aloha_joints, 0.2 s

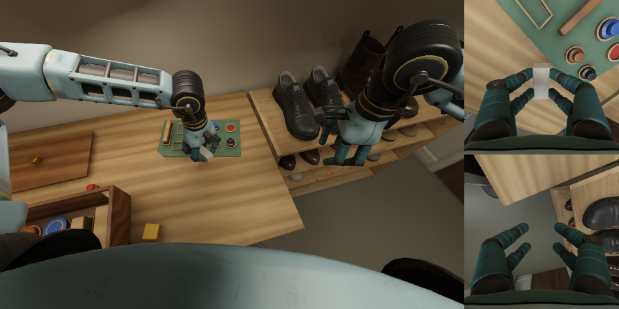R joints 81 64 -68 132 -84 103 -112, 354 -211 997, 0 0 -100, 100 0 0, 38, tips 18 -27 131, 19 27 131, -19 27 131, -19 -26 131. L joints 104 39 -115 117 -87 70 37, 398 114 880, 0 -1 -100, 79 -62 1, 19, tips 19 17 130, 19 -18 131, -19 -18 131, -19 17 131. Torso joints 670. Base. Camera 120 5 1354, 50 4 -87, 8 -100 0
[1.815, 0.676, -2.015, 2.042, -1.525, 1.217, 0.651, 0.17, 0.019, 0.017, 0.130, 0.019, -0.018, 0.131, -0.019, -0.018, 0.131, -0.019, 0.017, 0.131, 1.419, 1.125, -1.191, 2.303, -1.459, 1.797, -1.963, 0.34, 0.018, -0.027, 0.131, 0.019, 0.027, 0.131, -0.019, 0.027, 0.131, -0.019, -0.026, 0.131, 0.670, 0.000, 0.000, 0.000]

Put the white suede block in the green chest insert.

[1.842, 0.791, -2.043, 1.987, -1.503, 1.240, 0.887, 0.04, 0.019, 0.008, 0.128, 0.019, -0.002, 0.125, -0.019, -0.004, 0.126, -0.019, 0.002, 0.125, 1.420, 1.124, -1.191, 2.302, -1.458, 1.799, -1.963, 0.34, 0.018, -0.028, 0.131, 0.019, 0.027, 0.131, -0.019, 0.027, 0.131, -0.019, -0.027, 0.131, 0.670, 0.000, 0.000, 0.000]
